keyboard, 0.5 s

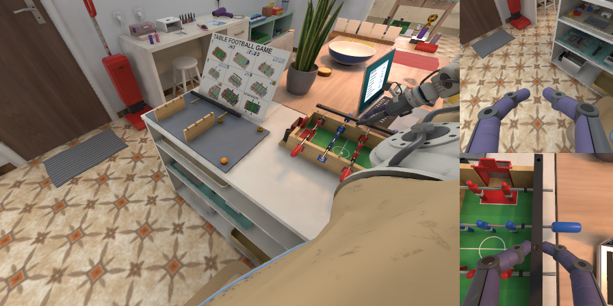R 495 429 549, -41 84 36, 65 0 76, 9, tips 0 -13 145, 0 13 146. L -536 438 -34, -7 64 76, 100 0 9, 17, tips 0 17 146, 0 -17 146. Base. Head -40 48. Camera 533, 0 74 67, 100 0 0

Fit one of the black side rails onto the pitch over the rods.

R> f11 x9 thumb 0 -1 1 index 0 0 -1
